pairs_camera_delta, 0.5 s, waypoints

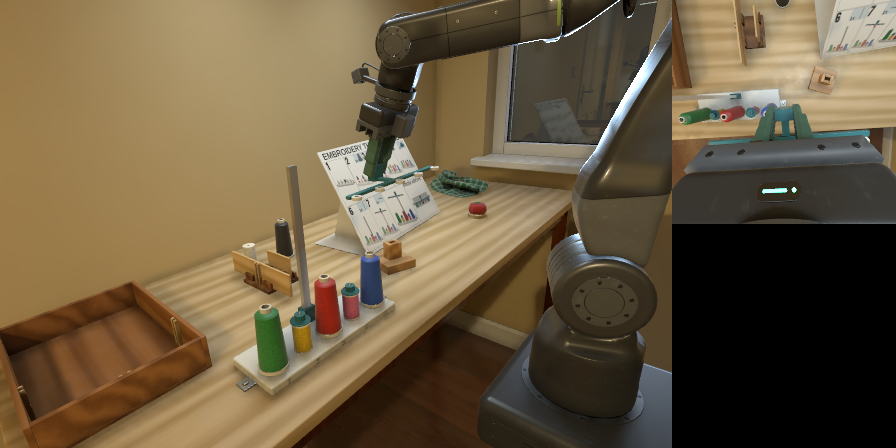R 74 -106 729, -17 82 54, 69 -29 66, 24. Base. Camera 419, -7 -94 -33

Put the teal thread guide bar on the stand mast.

position x=-135 y=-37 z=-108 rotation rx=-0.1 ry=+0.4 rz=+0.6 grip=-24 | base forward=+0 left=+0 turn_left=+0.0
